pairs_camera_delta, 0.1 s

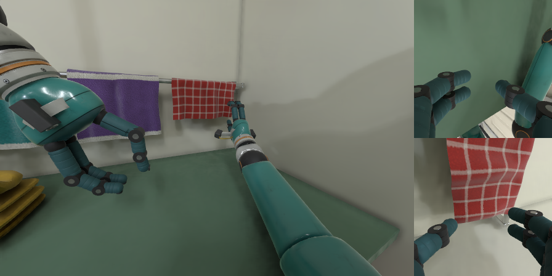R 91 -90 530, -12 -67 73, 6 -74 -67, 61, tips 0 -40 145, 12 38 146, -12 39 146. L -125 55 224, 50 76 42, 83 -56 4, 29, tips 0 24 145, 12 -23 146, -12 -23 146. Base. Head -14 14. Camera 1087, 0 -97 -24

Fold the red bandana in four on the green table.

R: position x=+0 y=-1 z=+0 rotation rx=+0.0 ry=+0.0 rz=-0.1 grip=+1 thumb thumb_x=+0 thumb_y=+0 thumb_z=+0 index index_x=+0 index_y=+0 index_z=+0 middle middle_x=+0 middle_y=+1 middle_z=+0 | L: position x=+55 y=-27 z=+36 rotation rx=+8.3 ry=+3.4 rz=-13.1 grip=+1 thumb thumb_x=+0 thumb_y=+1 thumb_z=+0 index index_x=+0 index_y=+0 index_z=+0 middle middle_x=+0 middle_y=+0 middle_z=+0
